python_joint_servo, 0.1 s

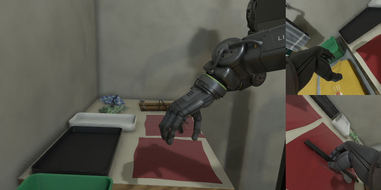R joints -11 12 -25 103 -16 -59 34, 400 -139 24, -1 -7 -100, 100 -3 0, 8, tips 13 29 104, 20 49 105, 6 49 105, -9 36 47, -18 35 42. L joints 28 73 -57 114 29 -53 67, 462 346 172, 0 0 -100, -98 -17 0, 50, tips 12 -8 104, 18 -71 106, 3 -71 105, -10 -71 102, -23 -73 92. Torso joints 930. Base. Camera 529 789 373, 5 -97 -24, -100 -6 2
right.servo_j([-0.184, 0.217, -0.430, 1.805, -0.283, -1.022, 0.591])
right.gripper.move(0.008)
right.move_thumb(0.013, 0.029, 0.104)
right.move_index(0.020, 0.049, 0.105)
right.move_middle(0.006, 0.049, 0.105)
right.move_ring(-0.009, 0.036, 0.047)
right.move_little(-0.018, 0.035, 0.042)
left.servo_j([0.497, 1.277, -0.993, 1.994, 0.504, -0.920, 1.171])
left.gripper.move(0.050)
left.move_thumb(0.012, -0.008, 0.104)
left.move_index(0.018, -0.071, 0.106)
left.move_middle(0.003, -0.071, 0.105)
left.move_ring(-0.010, -0.071, 0.102)
left.move_little(-0.023, -0.073, 0.092)
torso.move(0.930)
base.move(0.000, 0.000, 0.000)

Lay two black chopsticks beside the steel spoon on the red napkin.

right.servo_j([-0.187, 0.206, -0.426, 1.785, -0.303, -1.012, 0.608])
right.gripper.move(0.000)
right.move_thumb(0.014, 0.036, 0.102)
right.move_index(0.019, 0.046, 0.104)
right.move_middle(0.005, 0.046, 0.104)
right.move_ring(-0.009, 0.037, 0.046)
right.move_little(-0.018, 0.034, 0.043)
left.move_middle(0.003, -0.070, 0.105)
